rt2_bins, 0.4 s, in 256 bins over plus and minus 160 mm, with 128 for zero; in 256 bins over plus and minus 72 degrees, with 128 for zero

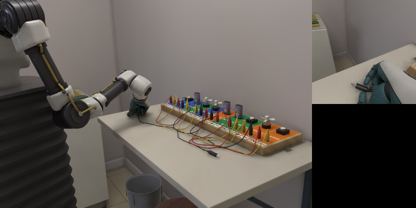R 460 -164 858, -15 46 -87, 95 31 0, 8, tips 17 31 106, 18 63 108, 6 43 74, -10 40 66, -22 39 59. Base. Camera -428 -1030 1261, 75 60 -28, 62 -79 -5

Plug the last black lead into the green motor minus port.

0 128 128 126 128 128 128 254 129 132 128 129 124 128 128 128 128 128 128 128 128 128 128 128 128 128
